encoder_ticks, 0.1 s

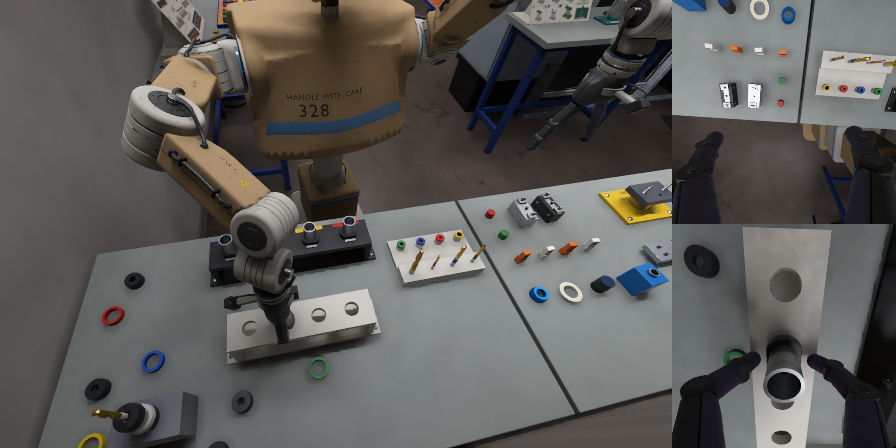R joints 106 15 -126 68 -65 26 -30, 489 -246 108, 0 0 -100, -99 13 1, 49, tips 0 -33 146, 0 33 147. L joints 137 -11 107 90 84 45 -75, 368 421 333, 0 0 -100, 0 -100 0, 126, tips 0 75 146, 0 -74 147. Torso joints 546. Base. Camera 723 -219 738, -56 20 -81, 31 95 2
3259,2224,612,2818,1304,2343,1712,49,0,-33,146,0,33,147,3610,1927,3266,3076,3001,2564,1193,126,0,75,146,0,-74,147,546,0,0,2048

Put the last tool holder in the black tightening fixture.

3248,2226,613,2820,1311,2332,1715,50,0,-33,146,0,33,147,3610,1927,3265,3076,3001,2564,1193,126,0,75,146,0,-74,147,546,0,0,2048
